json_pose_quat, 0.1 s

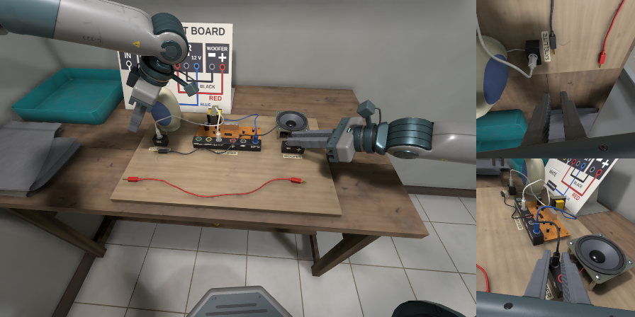R 551 -188 875, 53 69 -49, 80 -61 0, 19. L 578 259 927, 2 57 -82, -100 3 0, 18. Camera 132 -5 1290, 65 -3 -76, -5 -100 0
{"right": {"position": [0.551, -0.188, 0.875], "rotation": [0.223, -0.773, -0.384, -0.454], "gripper": 0.019}, "left": {"position": [0.578, 0.259, 0.927], "rotation": [0.216, -0.664, 0.685, 0.208], "gripper": 0.018}}

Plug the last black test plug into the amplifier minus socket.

{"right": {"position": [0.551, -0.190, 0.874], "rotation": [0.224, -0.773, -0.383, -0.454], "gripper": 0.026}, "left": {"position": [0.578, 0.258, 0.927]}}
